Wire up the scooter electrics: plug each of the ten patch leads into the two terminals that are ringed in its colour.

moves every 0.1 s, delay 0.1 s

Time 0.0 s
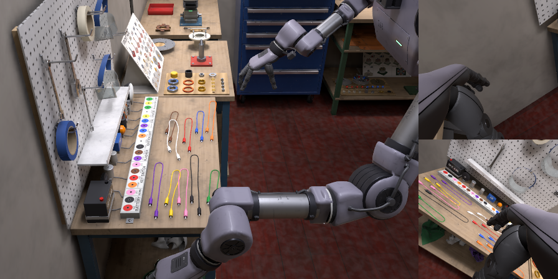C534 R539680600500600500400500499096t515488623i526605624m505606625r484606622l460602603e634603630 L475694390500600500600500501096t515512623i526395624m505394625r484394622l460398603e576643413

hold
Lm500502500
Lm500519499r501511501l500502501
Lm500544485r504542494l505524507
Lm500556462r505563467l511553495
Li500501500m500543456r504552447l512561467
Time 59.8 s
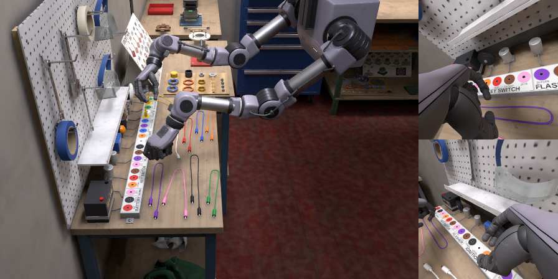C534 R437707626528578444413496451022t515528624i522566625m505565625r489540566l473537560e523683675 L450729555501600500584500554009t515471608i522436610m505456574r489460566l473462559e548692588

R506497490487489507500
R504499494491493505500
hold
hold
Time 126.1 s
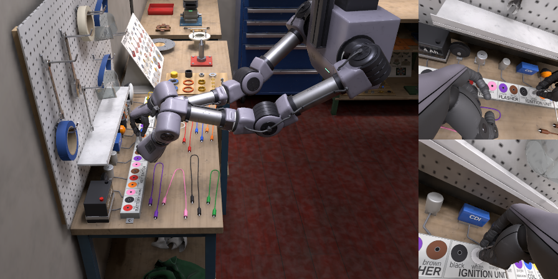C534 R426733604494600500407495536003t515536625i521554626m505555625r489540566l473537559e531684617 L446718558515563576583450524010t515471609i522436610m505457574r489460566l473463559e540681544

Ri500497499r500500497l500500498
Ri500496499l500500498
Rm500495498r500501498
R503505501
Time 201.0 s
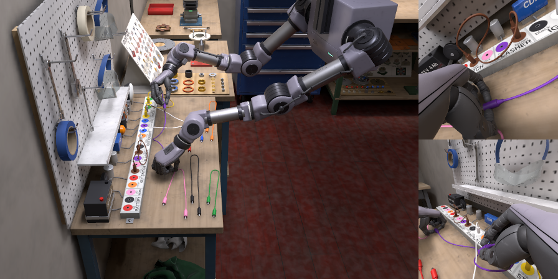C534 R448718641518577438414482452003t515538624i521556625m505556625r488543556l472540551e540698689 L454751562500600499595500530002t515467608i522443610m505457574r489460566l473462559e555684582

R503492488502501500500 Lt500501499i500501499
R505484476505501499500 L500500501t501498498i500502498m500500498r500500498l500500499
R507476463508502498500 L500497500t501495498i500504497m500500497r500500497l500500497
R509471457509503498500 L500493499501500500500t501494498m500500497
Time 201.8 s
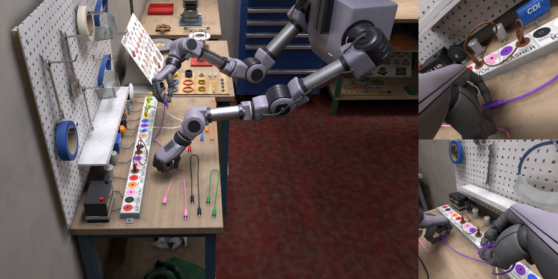C534 R453702617516586451410492456003t515538624i521556625m505556625r488543556l472540551e541694662 L456745560501600503595499532000t515466608i522445609m505456569r489460561l473462555e557687582

R503494490 L517470466510493497500m500500497l500500498
R501498497 L522467461513492496500
L524464459514492496500m500500497r500499498l500499498
L525463459514492496500
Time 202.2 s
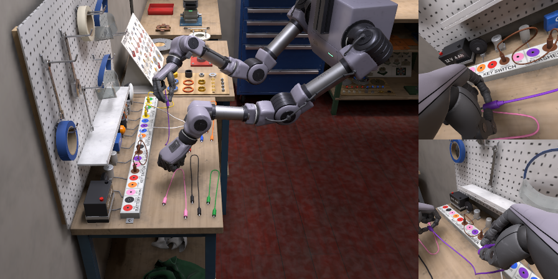C534 R454701614517587453410494457003t515538624i521556625m505556625r488543556l472540551e541693658 L463733547503598517591490540000t515466608i522445609m505456566r489460559l473462554e560690575

L526463460514493496500
L527463462515494497500m500499498r500499498l500499498
L527464464514496497500
L525468469512497497500
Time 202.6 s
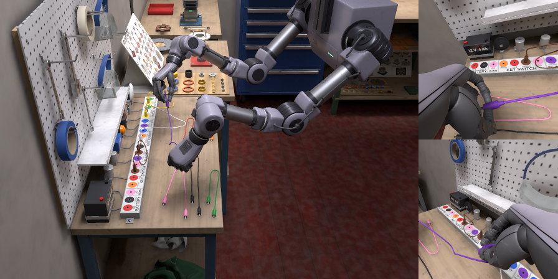C534 R454701614517587453410494457003t515538624i521556625m505556625r488543556l472540551e541693659 L473718532505593536587478545001t515466608i522445609m505456563r488458557l472461552e563691560

L518476478509498497500
L512484485506498498500
L506492493
hold
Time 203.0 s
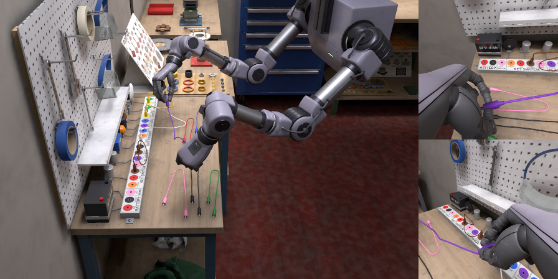C534 R454701614517587453410494457003t515538624i521556625m505556625r488543556l472540551e541693659 L480709524507588546585470544001t515466608i522445609m505455563r488458556l472460551e565688548

L500500500
hold
hold
B503505502
B509515507
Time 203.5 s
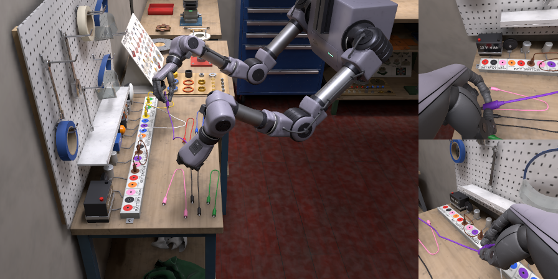C534 R454701614517587453410494457003t515538624i521556625m505556625r488543556l472540551e541693659 L481709524507588547584470544001t515466608i522445609m505455563r488458556l472460551e566688547

B518528514
L499498496500500500500 B525540520
B530547524
B531549524
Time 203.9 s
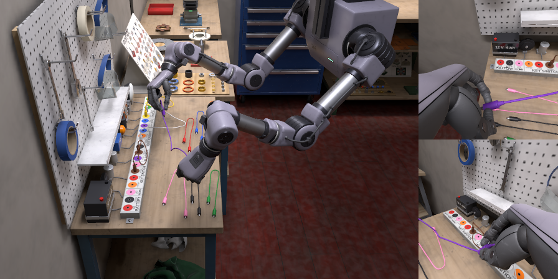C534 R450701594519587454412494453003t515538624i521556625m505556625r488543556l472540551e537693645 L481709504505588547583470548001t515466608i522445609m505455563r488458556l472460551e565688534

B528544522
B522534517
B514521511
hold
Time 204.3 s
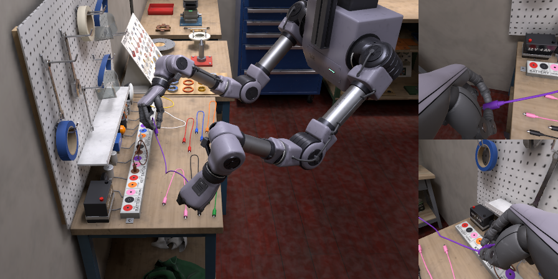C534 R447701564521587455415494448003t515538624i521556625m505556625r488543556l472540551e530693619 L483708477502588547580470553001t515466608i522445609m505455563r488458556l472460551e565688510

hold
hold
hold
hold
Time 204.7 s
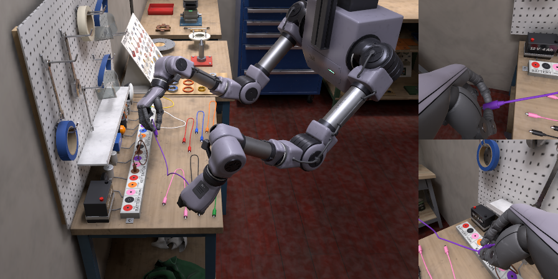C534 R447701564521587455415494448003t515538624i521556625m505556625r488543556l472540551e529693617 L483709477502588547579470553001t515466608i522445609m505455563r488458556l472460551e565688508

hold
hold
hold
R496503514503506500500 L493502512504500501500
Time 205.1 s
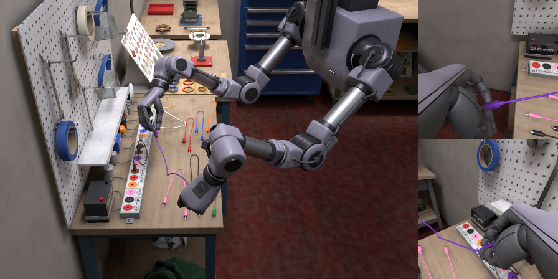C534 R447701564521587455415494448003t515538624i521556625m505556625r488543556l472540551e529693617 L483709476502588547579470553001t515466608i522445609m505455563r488458556l472460551e565688508

R492506530506512500500 L486505526508500501500
R488509546510517501500 L479509541512501502500
R486511553512520501500 L476510547514500502500
R485513557512522501500 L474511551515500502500
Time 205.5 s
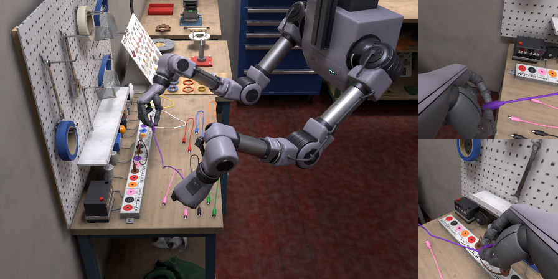C534 R443704577513591461407498463003t515538624i521556625m505556625r488543556l472540551e530696620 L476711489501582558580465548001t515466608i522445609m505455563r488458556l472460551e563688512

R484515558512523501500 L473511552516500502500
R484515558513523501500 L474511553516500502500
R483516558514523501500 L475511554516500502500
R484516556513523501500 L476511553516500502500
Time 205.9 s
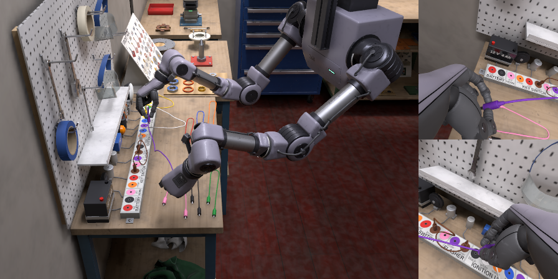C534 R435710604500597477400500499003t515538624i521556625m505556625r488543556l472540551e531700629 L465715514499564576581456538001t515466608i522445609m505455563r488458556l472460551e557688523

R484517556513523501500 L476512553516500502500
R485519553512521501500 L479511549514499502500
R485521549511519501500 L481510545513499501500
R488523536508514501500 L487507532510500501500
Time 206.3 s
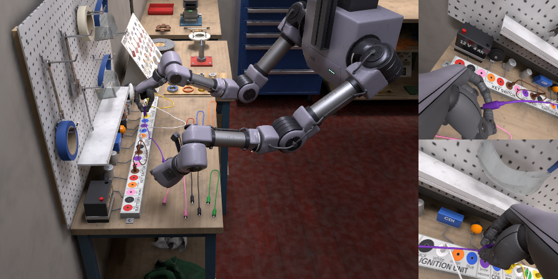C534 R430717625495600492403498525003t515538624i521556625m505556625r488543556l472540551e530701634 L457719533498549587582451530001t515466608i522445609m505455563r488458556l472460551e554686529

R492526523506510500500 L491504521506500500500
R496526511 L496502509503500500500
R498525503
R499519500
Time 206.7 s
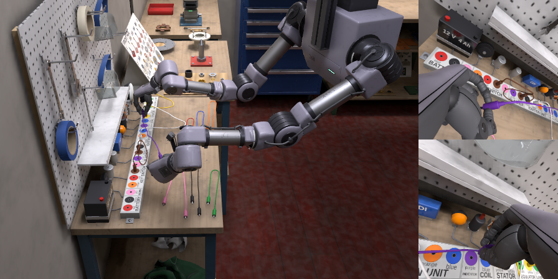C534 R427727634495600499407496537003t515538624i521556625m505556625r488543556l472540551e530701638 L453720541498541591582449525001t515466608i522445609m505455563r488458556l472460551e552684532

R499514499
hold
R500502500
hold
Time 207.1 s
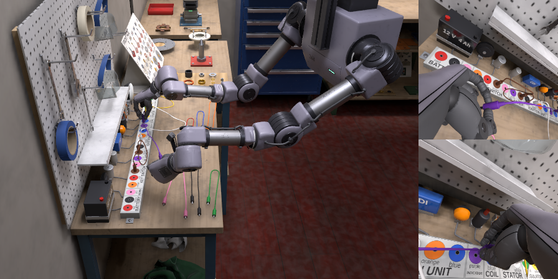C534 R426732634495600499407495536003t515538624i521556625m505556625r488543556l472540551e531702638 L454720541498541591582449525001t515466608i522445609m505455563r488458556l472460551e552684532

hold
hold
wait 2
R500503499501500501500t503523490i499487495m500488494
R500506498t505533483i499482492m500484491
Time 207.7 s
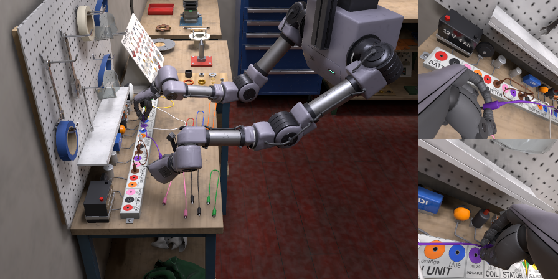C534 R427732633495600499407495536003t515538624i521556625m505556625r488543556l472540551e531702638 L454720541498541591582449525001t515466608i522445609m505455563r488458556l472460551e552684532

R501509498501500501500t505534483i498481492m500483491
R501509500t505534482i498481491
R502510500
R504511500
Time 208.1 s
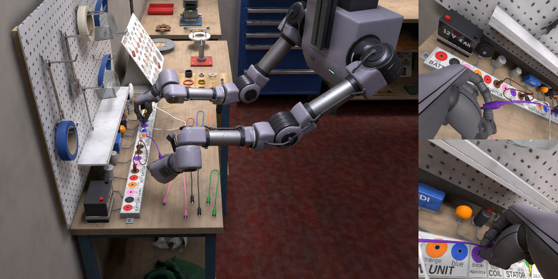C534 R426735633493600501407493536002t515539624i521555625m505556625r488543556l472540551e532703637 L454720541498541591582449525001t515466608i522445609m505455563r488458556l472460551e552684532

R505512499
R506514499
R507517499
R508517499
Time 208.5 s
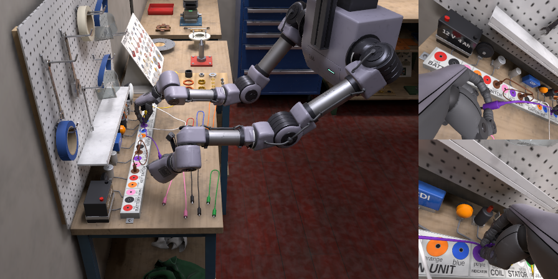C534 R427736633492600501407492536001t515540623i521555625m505557625r488543556l472540551e533703637 L453720541498541591582449525001t515466608i522445609m505455563r488458556l472460551e552684532

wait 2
R507515499
hold
L502501499499500500500
R505511500 L502500499494499498500
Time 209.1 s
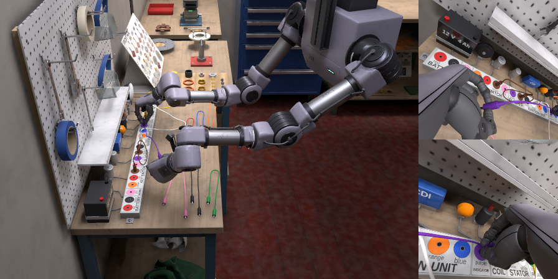C534 R427737633491600501407491536001t515540623i521555625m505557625r488543556l472540551e534704637 L453720541498541591582449525001t515466608i522445609m505455563r488458556l472460551e552684532

R504507500t505532483 L502500499489499496500
R502503500t503523489i499488494m500487493r500499502l500499502 L503500500487500495500
R500500500t501504498i500500499m500499498r500497506l500499504 L502500499486500494500
R500499500t500490501i501509500m500507500r500498506l501498508 L501499500489500495500
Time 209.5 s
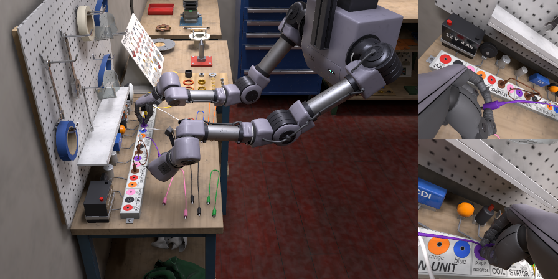C534 R427737633492600501407492536002t515540623i521556625m505557626r488543556l472540551e533704637 L453721541499552585580449532001t515466608i522445609m505455563r488458556l472460551e551683536

R500497500t500488501i501510500m500508500r500499506 L500499500492500497500
R500492500t500487501i501509500m500508500r500499506
R500486500t500493501i500504500m500505500l500500502 L500500500498500499500
R500480498499499500500t500498500i500501500m500501500
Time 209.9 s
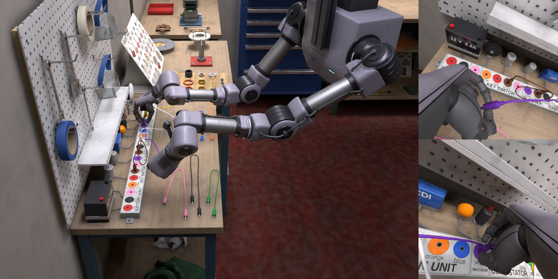C534 R427735633493600501407493536021t515529624i522565625m505565625r489540564l473538559e533703637 L454721540502562578578450538001t515466608i522445609m505455563r488458556l472460551e550682539

R501476493498497500500t500501500i500499500m500499500
R504476483495493499500
R507477470492487499500
R510480457488481499500
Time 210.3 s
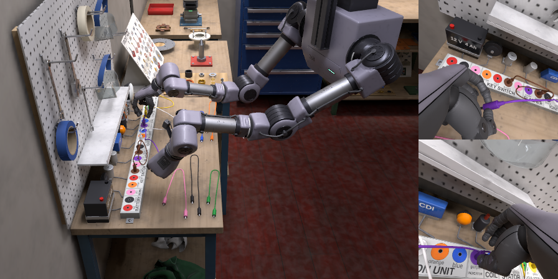C534 R428726630493600497405495532023t515528624i522566625m505566625r489540566l473538560e531702636 L454721540502563578577449539001t515466608i522445609m505455563r488458556l472460551e550681539

R512483449485477499500
R513485445484476499500
R513485443483474499500
R513486441483474499500
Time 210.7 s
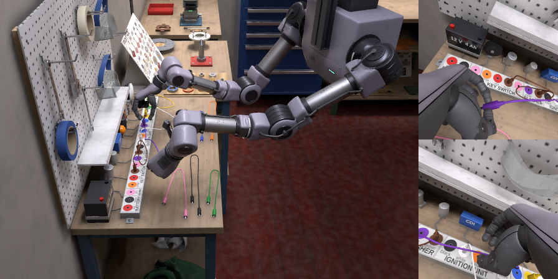C534 R433718606499597475400499499023t515528624i522566625m505566625r489540566l473538560e532701632 L454721540502563578577449539001t515466608i522445609m505455563r488458556l472460551e550681539

R513486442482474499500
R512487443483475499500
R512488443483474499500
R512488440482474499500
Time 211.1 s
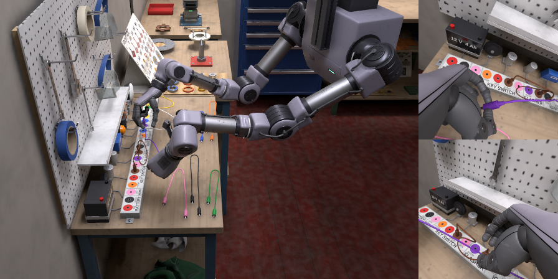C534 R438713585511590457405497468023t515528624i522566625m505566625r489540566l473538560e530699629 L454721540502563578577449539001t515466608i522445609m505455563r488458556l472460551e550681539

R511489442483475499500
R510491445484476499500
R509492451485479499500
R508494461488484499500
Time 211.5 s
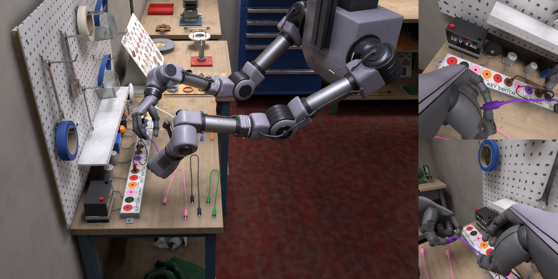C534 R443708561530578445422487439023t515528624i522566625m505566625r489540566l473538560e523691624 L454721540502563578577449539001t515466608i522445609m505455563r488458556l472460551e550681539

R505496475493490499500
R502499488496495499500
R500500496
R500501500500500500500
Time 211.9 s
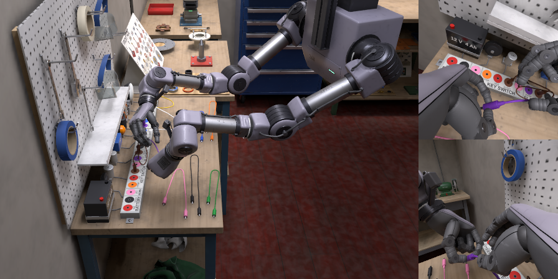C534 R446706549541571442434479428023t515528624i522566625m505566625r489540566l473538560e518683620 L454721540502563578577449539001t515466608i522445609m505455563r488458556l472460551e550681539

hold
R501501499
R506506497497502501500
R512512494493505502500
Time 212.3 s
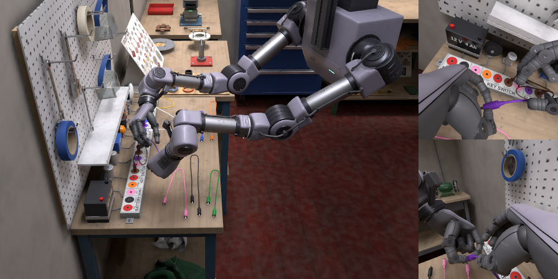C534 R446706549541571442434479428023t515528624i522566625m505566625r489540566l473538560e518683620 L454721540502563578577449539001t515466608i522445609m505455563r488458556l472460551e550681539

R515517492493505502500
R514516490494504501500
R508512490
R506511491t500501500i500499500m500499500
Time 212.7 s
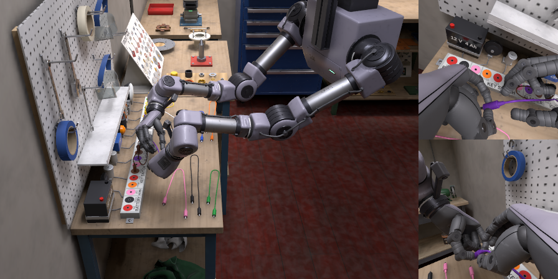C534 R451711546535567434430472434023t515528624i522566625m505566625r489540566l473538560e526692620 L454721540502563578577449539001t515466608i522445609m505455563r488458556l472460551e550681539

R504509493t500505500i500496500m500496500
R503506495m500496500
Rt500504500i500496500m500496500 Lt502494498i499507496r500499500l500499500
Rt500504500i500496500m500495500
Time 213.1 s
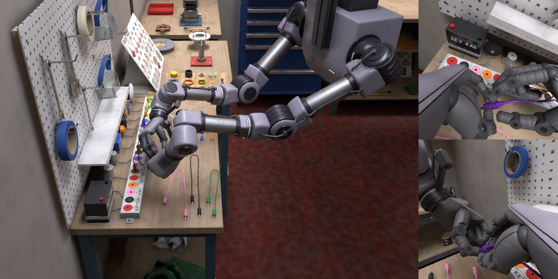C534 R452715543535566433430471435016t515531624i522563625m505563625r489540566l473538560e528693618 L454721540502563578577449539001t515466608i522445609m505455563r488458556l472460551e550681539

Rt500504500i500496500
Rt500504500i500495500m500495500
Rt500504500i500495500m500495500
Rt500499500i500495500m500494500
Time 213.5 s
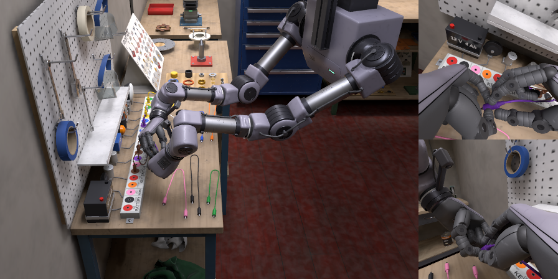C534 R452715542535566433430471435008t515535624i521558625m505559626r489540566l473538560e528693618 L454721540502563578577449539001t515466608i522445609m505455563r488457556l472460551e550681539

Rt500499500m500499500
Rt501509497i500496498m500495497r500501499l500500499
Rt502518495i499493497m500492496r500500497l500500497
Rt502520493i499492496m500491495
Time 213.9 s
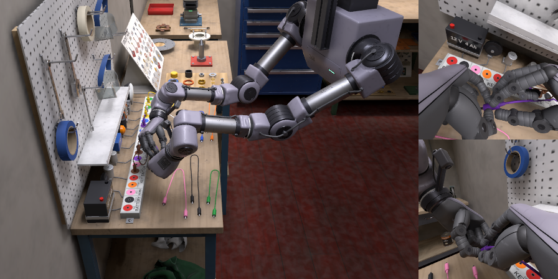C534 R452715542535566433430471435006t515535625i521555625m505557626r489540566l473538559e528693618 L454721540502563578577449539001t515466608i522445609m505455563r488457556l472460551e550681539

Rt501516495i499494498m500493497r500500497 Lt502495498i500505497
Rr500500497l500500498 Lt501498499i500502499
Rr500500497l500500498 L501501499t500501500i500499500
Rr500500497l500500498
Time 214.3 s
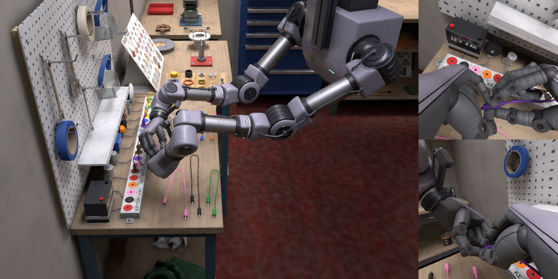C534 R452715542535566433430471435003t515537624i521555625m505557626r489540563l473538556e528693618 L454721540502563578577449539001t515467608i522445609m505455563r488457556l472460551e550681539

Rm500492496r500500497l500500498 L501501498t500501500i500499500
L501499493t500501500
Rr500501497l500501498 L502497488t500503500i500497500
L502496483t500505500i501493500m500501503r500501503l500501502
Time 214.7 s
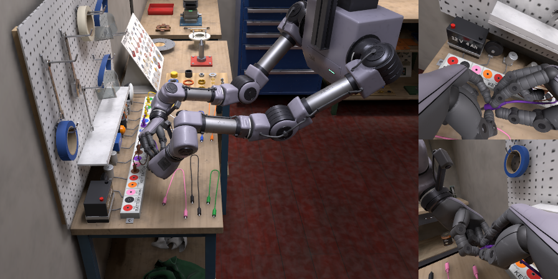C534 R453715542535566433430471435003t515537624i521555625m505557626r489540559l473538554e528693618 L454721539502563578577449539004t515468608i522443610m505455563r488457556l472460551e550681538

R499500500501501500500 L503495482t500504500m500501507r500501505l501502505
R496499504506504498500r500501499l500501498 L502496484t500501500m500501509r500501505l501503505
R493497508511507496500 L502497489r500501506l500502506
R488496513517511494500 L501498494m500500505r500501505
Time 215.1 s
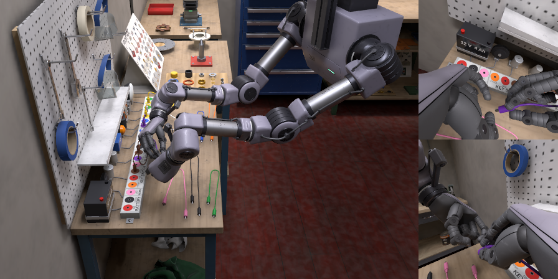C534 R452715544534569436427476436003t515537624i521555625m505557626r488541557l472539552e528693617 L455719532502563578577449539010t515472608i522436610m505457570r488458561l473462556e550681533

R485497516521514493500t502516494i499493497r500501499l500501500 L500499498r500501504l500500503
R483498520522517494500t502518494i499492497m500490496l500501500
R482499523522519495500t502520492i499491496m500490495
R483500524522520496500i499490496m500489495
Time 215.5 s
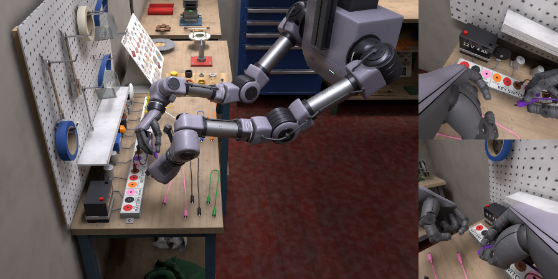C534 R445714551529582450414499450003t515538624i521555625m505557626r488543556l472540551e528689612 L455719531502563578577449539010t515471608i522436610m505457574r489460565l473463559e550680533

R483502525522521498500t502520492 Lr500500501
R482503525522521501500
R482505526521522503500
R483505525520522506500
